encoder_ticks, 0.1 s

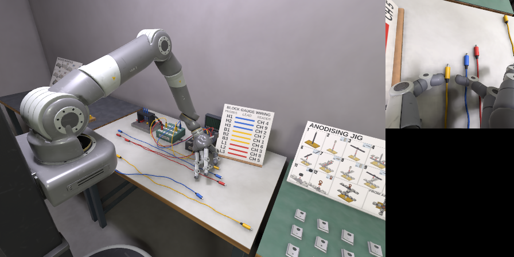R joints -4 64 -5 93 -70 51 -151, 607 -175 18, -4 -64 -76, -99 -9 13, 22, tips 0 -24 158, 30 124 157, 0 21 160, -30 123 159. Torso joints 850. Camera -100 -551 667, 70 52 -49, 61 -79 4
1999,2772,1989,3104,1254,2630,331,22,0,-24,158,30,124,157,0,21,160,-30,123,159,850

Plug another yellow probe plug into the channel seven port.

1996,2785,1986,3099,1249,2622,344,22,0,-24,158,30,124,157,0,22,160,-30,125,156,850
